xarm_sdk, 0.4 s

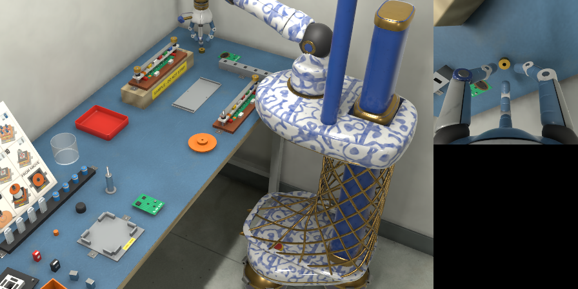R 631 -249 53, 0 0 -100, 43 -90 -1, 35, tips 0 -25 147, 22 13 147, -22 12 147. Base. Camera -456 1576 1275, 37 -67 -64, -87 -49 0
arm.set_servo_cartesian([630.8, -248.9, 52.9, -179.7, 0.1, 25.4])
arm.set_gripper_position(208)
arm.move_thumb(0.0, -25.4, 146.6)
arm.move_index(22.3, 12.5, 146.7)
arm.move_middle(-22.0, 12.4, 146.7)
base.move(0.0, 0.0, 0.0)

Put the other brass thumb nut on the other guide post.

arm.set_servo_cartesian([629.4, -246.1, 26.0, -179.7, 0.1, 25.4])
arm.set_gripper_position(209)
arm.move_index(22.2, 12.5, 146.8)
